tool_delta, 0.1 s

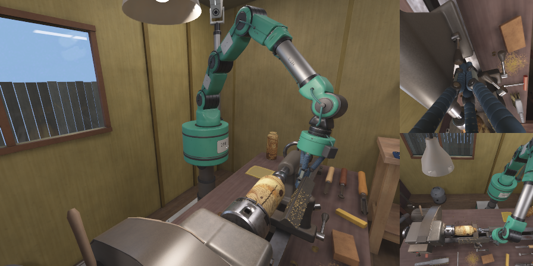R 357 373 592, -19 98 4, 93 19 -32, 2. Camera 1434, -1 26 97, 100 3 0

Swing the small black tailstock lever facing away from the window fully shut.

R517505491500501500499
